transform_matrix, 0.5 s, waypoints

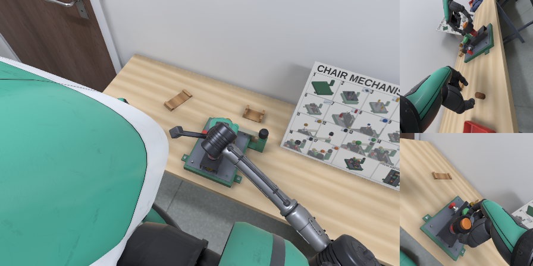R 407 -29 950, -1 1 -100, 97 23 0, 28, tips 15 16 124, 16 75 125, 6 45 62, -10 42 56, -22 41 51. L 383 262 910, 34 -1 -94, -47 86 -17, 23, tips 15 -20 124, 15 -73 125, 6 -43 74, -10 -40 66, -22 -39 60. Base. Camera 9 -166 1664, 49 23 -84, 41 -91 -1
right matrix: -0.231 0.973 -0.006 0.407 0.973 0.231 0.014 -0.029 0.016 -0.003 -1.000 0.950; gripper: 0.028; thumb: 0.015 0.016 0.124; index: 0.016 0.075 0.125; middle: 0.006 0.045 0.062; ring: -0.010 0.042 0.056; little: -0.022 0.041 0.051
left matrix: -0.814 -0.473 0.338 0.383 -0.504 0.864 -0.006 0.262 -0.289 -0.175 -0.941 0.910; gripper: 0.023; thumb: 0.015 -0.020 0.124; index: 0.015 -0.073 0.125; middle: 0.006 -0.043 0.074; ring: -0.010 -0.040 0.066; little: -0.022 -0.039 0.060
base: 0.000 0.000 0.000

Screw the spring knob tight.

right matrix: 0.494 0.869 -0.005 0.405 0.869 -0.494 0.004 -0.029 0.001 -0.006 -1.000 0.950; gripper: 0.013; thumb: 0.017 0.034 0.121; index: 0.018 0.057 0.121; little: -0.021 0.040 0.051
left ring: -0.009 -0.040 0.066
